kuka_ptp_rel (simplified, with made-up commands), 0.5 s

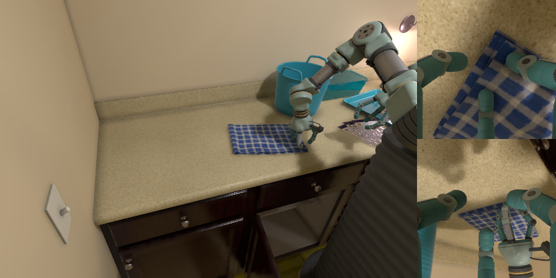R joints 96 22 -93 141 -139 92 165, 351 7 151, 27 32 -91, -37 90 21, 47, tips 0 -31 147, 27 16 147, -27 16 147. L joints 112 -21 146 111 -80 -64 -103, 432 207 21, -6 -25 -97, -72 68 -13, 45, tips 0 31 145, 26 -15 145, -26 -16 145. Torso joints 443. Camera -286 857 674, 77 -23 -59, -28 -96 1

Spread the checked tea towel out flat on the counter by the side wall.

R: PTP_REL {A1 0.02, A2 -0.03, A3 0.00, A4 0.10, A5 -0.06, A6 0.06, A7 0.10}
R: GRIP(47.3)
L: PTP_REL {A1 -0.24, A2 0.35, A3 -0.23, A4 -0.25, A5 -0.06, A6 -0.06, A7 -0.19}
L: GRIP(20.5)
L: SET_thumb({thumb_x 0.0, thumb_y -6.6, thumb_z -0.7})
L: SET_index({index_x -5.4, index_y 3.0, index_z -1.3})
L: SET_middle({middle_x 6.0, middle_y 3.5, middle_z -1.3})
